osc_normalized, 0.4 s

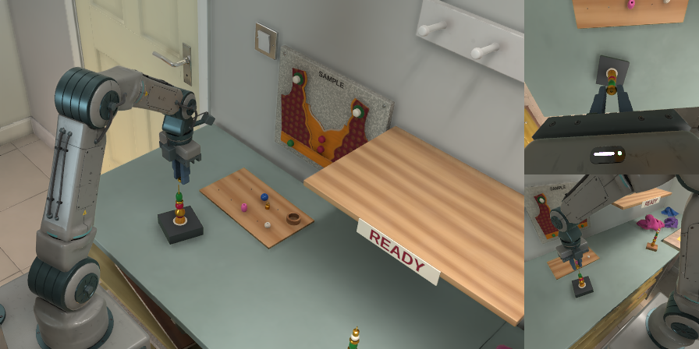R 475 152 1039, 1 0 -100, 1 -100 0, 19. Base. Camera -308 -917 2101, 56 55 -62, 73 -68 4

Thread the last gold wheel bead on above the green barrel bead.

[-0.028, 0.003, -0.016, 0.000, 0.000, 0.000, 1.00, 0.000, 0.000, 0.000]
